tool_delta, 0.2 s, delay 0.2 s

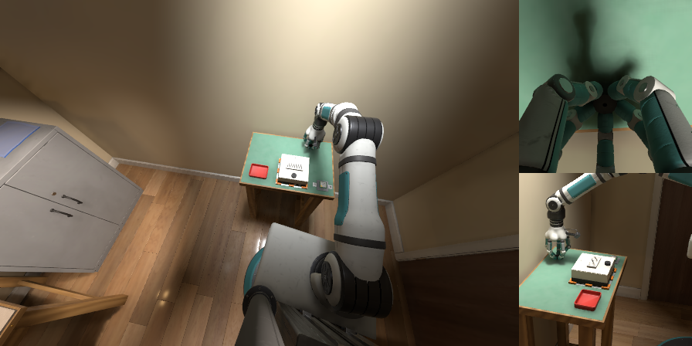R 307 807 669, 1 100 1, -38 0 93, 20, tips 0 -19 146, 17 -6 146, 10 14 146, -10 14 146, -17 -6 146. Camera 834, 0 86 51, 100 0 0

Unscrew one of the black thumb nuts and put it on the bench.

R501500503500500500485t500506497i491501496m496494496r504494496l506502497
